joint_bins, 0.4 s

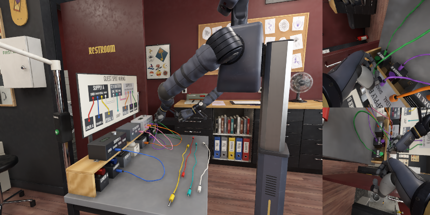R joints 34 67 -80 95 -76 -12 84, 517 -340 92, 70 -22 -68, 36 93 7, 7, tips 18 31 106, 18 62 108, 7 44 74, -10 41 66, -21 39 60. L joints 58 -7 -90 55 21 -50 -11, 621 -116 120, 62 40 -67, -26 91 31, 5, tips 19 -33 104, 19 -60 107, 7 -45 63, -10 -43 56, -22 -42 51. Torso joints 852. Base. Camera -74 915 435, 51 -84 -16, -86 -52 -3

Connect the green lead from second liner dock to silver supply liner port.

128 128 128 128 128 128 128 21 128 128 128 128 128 128 128 128 128 128 128 128 128 128 128 120 139 131 146 100 138 153 14 127 129 129 127 126 129 128 129 134 129 129 130 128 130 131 128 128 128 128
